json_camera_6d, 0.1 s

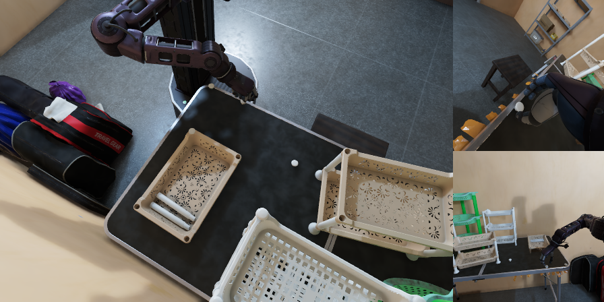R 58 -187 882, 4 40 91, 97 21 -13, 34, tips 13 16 104, 20 63 105, 5 62 105, -9 34 56, -18 33 50. Camera 1475, 1 -39 -92
{"arm": {"position": [0.058, -0.187, 0.882], "rotation": [0.242, -0.891, 0.385, 0.970, 0.207, -0.130], "gripper": 0.034, "thumb": [0.013, 0.016, 0.104], "index": [0.020, 0.063, 0.105], "middle": [0.005, 0.062, 0.105], "ring": [-0.009, 0.034, 0.056], "little": [-0.018, 0.033, 0.050]}}

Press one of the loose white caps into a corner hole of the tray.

{"arm": {"position": [0.056, -0.185, 0.885], "rotation": [0.241, -0.891, 0.384, 0.970, 0.208, -0.128], "gripper": 0.034, "thumb": [0.013, 0.016, 0.104], "index": [0.020, 0.063, 0.105], "middle": [0.005, 0.062, 0.105], "ring": [-0.008, 0.034, 0.056], "little": [-0.018, 0.033, 0.051]}}
